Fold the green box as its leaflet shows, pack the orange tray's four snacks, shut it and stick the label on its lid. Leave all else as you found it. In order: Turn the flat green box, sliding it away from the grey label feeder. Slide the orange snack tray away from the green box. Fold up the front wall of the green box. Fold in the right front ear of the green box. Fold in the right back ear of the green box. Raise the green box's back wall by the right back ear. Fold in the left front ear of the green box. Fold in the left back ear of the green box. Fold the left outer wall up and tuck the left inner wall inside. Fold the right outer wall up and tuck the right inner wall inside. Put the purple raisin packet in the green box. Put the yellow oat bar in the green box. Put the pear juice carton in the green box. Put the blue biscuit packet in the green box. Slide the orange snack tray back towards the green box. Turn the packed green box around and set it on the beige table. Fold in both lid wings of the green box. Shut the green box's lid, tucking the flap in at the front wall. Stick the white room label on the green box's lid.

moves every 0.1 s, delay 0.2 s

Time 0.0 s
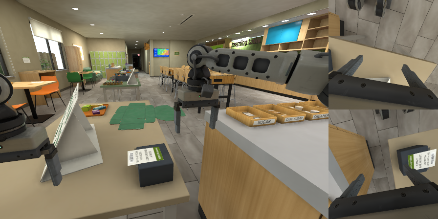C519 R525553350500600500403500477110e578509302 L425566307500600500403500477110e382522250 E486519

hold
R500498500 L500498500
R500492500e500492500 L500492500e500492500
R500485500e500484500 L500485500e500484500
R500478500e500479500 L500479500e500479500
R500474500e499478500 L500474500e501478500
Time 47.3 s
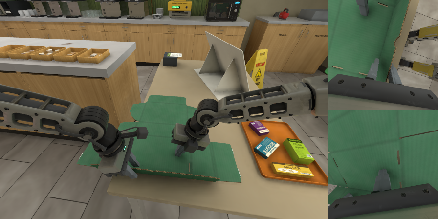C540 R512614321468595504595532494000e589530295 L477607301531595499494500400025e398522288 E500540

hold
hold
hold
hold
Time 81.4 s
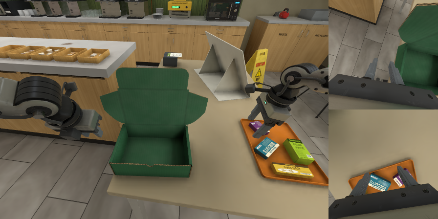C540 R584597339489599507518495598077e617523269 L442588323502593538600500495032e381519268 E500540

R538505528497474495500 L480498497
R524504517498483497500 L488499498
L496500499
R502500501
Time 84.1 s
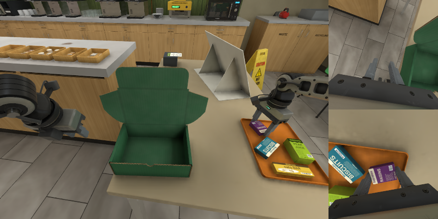C540 R601611349495600499479500598064e607532282 L433586321502593538600500496032e376521258 E500540

R470478473500525500506
R465491469499528500500
R464494468499529501500e510489484
R463495469500529501500e507491488
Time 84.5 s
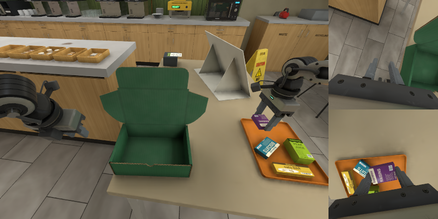C540 R591596341496600501506499600064e613523275 L433586321502593538600500496032e376521258 E500540

R463495469500530501500e505492490
R464495469499530500500
R464495469499529500500
R464495469500529501500
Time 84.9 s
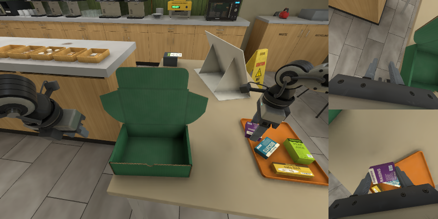C540 R575593328496600503548499588064e616519269 L433586321502593538600500496032e376521258 E500540

R463495470500530501500
R455496475500528500500
R446497481499525500500e471484531
R439498490499520500500e460483539
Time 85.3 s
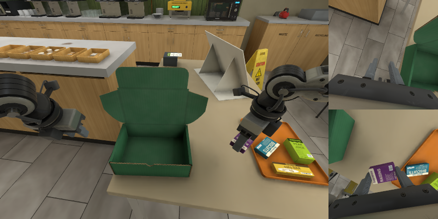C540 R559591315497600505581499559064e616516269 L433586321502593538600500496032e376521258 E500540

R435499497500516501500e452488541
R434500500500515501500e445492539
R433500501500514501500e441494534
R433500501500513501500
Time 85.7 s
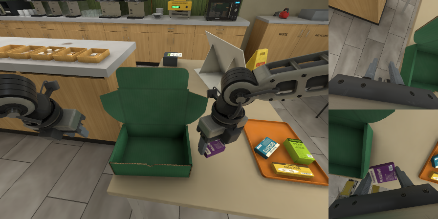C540 R532591311499600505594499534064e599510285 L433586321502593538600500496032e376521258 E500540

R434500502500513500500
R434499502500514500500
R434501501501514501500
R438509501501512501500
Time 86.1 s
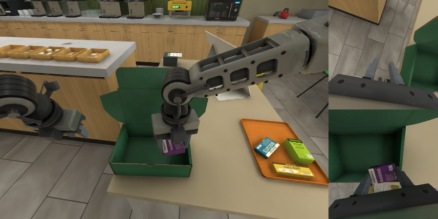C540 R503591312500600505599499514064e572509298 L433587321502593538600500496032e376521258 E500540

R447520501500510500500
R468538501500506500500
R489550501501503501500
R500543502e491522502
